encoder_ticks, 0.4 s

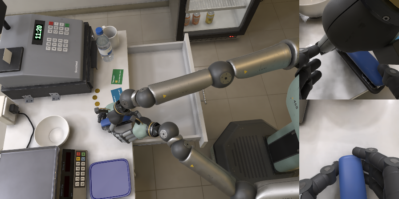R joints 94 -7 -137 14 -41 30 -140, 885 -107 833, 56 9 -82, 16 -99 0, 22, tips 0 -19 144, 23 14 145, 0 20 147, -23 20 146. L joints 55 4 -45 72 -23 -49 136, 804 -86 856, 79 -36 -49, -46 -88 -9, 91, tips 0 56 145, 23 -53 147, 0 -53 147, -23 -53 147. Torso joints 562. Camera 682 257 1855, 0 -41 -91, -100 8 -3
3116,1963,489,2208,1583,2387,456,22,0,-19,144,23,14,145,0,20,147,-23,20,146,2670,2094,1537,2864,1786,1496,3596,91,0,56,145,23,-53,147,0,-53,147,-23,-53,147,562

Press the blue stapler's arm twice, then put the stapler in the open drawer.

3113,1961,466,2204,1596,2403,478,7,0,10,128,23,3,141,0,-1,138,-23,5,141,2664,2095,1511,2842,1810,1503,3578,90,0,55,145,23,-53,147,0,-53,147,-23,-53,147,561
